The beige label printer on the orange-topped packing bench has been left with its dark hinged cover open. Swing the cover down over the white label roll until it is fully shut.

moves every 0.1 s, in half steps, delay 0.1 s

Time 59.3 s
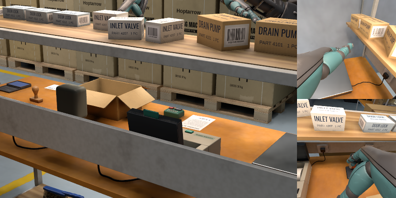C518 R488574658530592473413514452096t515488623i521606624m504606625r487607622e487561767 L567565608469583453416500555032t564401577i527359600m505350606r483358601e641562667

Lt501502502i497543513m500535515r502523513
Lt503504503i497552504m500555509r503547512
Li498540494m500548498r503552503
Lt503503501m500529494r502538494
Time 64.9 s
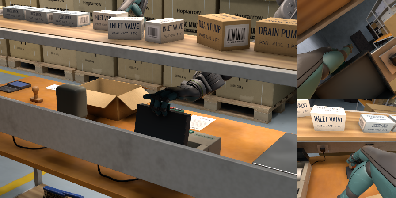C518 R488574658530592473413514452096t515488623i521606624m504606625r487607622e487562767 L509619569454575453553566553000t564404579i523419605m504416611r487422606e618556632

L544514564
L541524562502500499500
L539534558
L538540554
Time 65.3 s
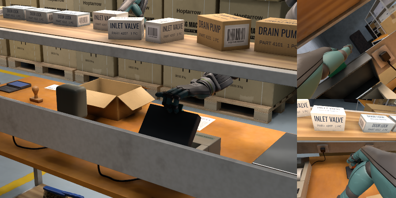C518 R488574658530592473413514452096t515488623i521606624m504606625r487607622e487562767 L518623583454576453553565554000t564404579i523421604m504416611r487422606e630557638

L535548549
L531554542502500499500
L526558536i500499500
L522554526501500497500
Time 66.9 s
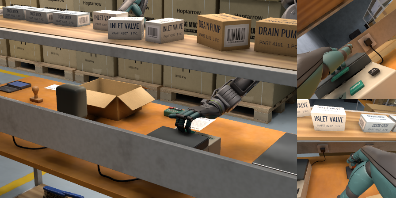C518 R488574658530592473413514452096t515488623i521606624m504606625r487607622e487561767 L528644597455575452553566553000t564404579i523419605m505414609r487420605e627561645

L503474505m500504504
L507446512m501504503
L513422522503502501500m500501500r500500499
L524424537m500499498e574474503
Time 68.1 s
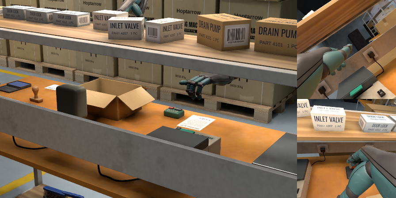C518 R488574658530592473413514452096t515488623i521606624m504606625r487607622e487562767 L538621611456578455554563555000t564404579i523420605m505416612r487422606e652552649

hold
hold
hold
hold
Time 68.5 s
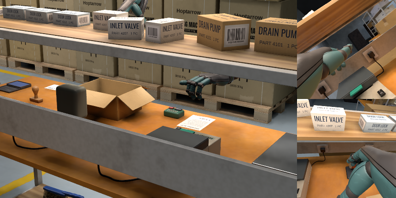C518 R488574658530592473413514452096t515488623i521606624m504606625r487607622e487562767 L538621611456578455554563555000t564404579i523420605m505416612r487422606e652553649

hold
hold
hold
hold
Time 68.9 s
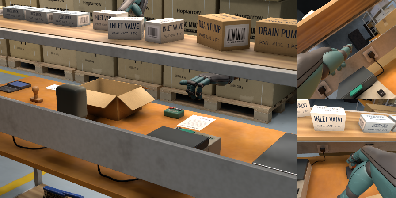C518 R488574658530592473413514452096t515488623i521606624m504606625r487607622e487562767 L538621611456578455554563555000t564404579i523420605m505416612r487422606e652553649

done
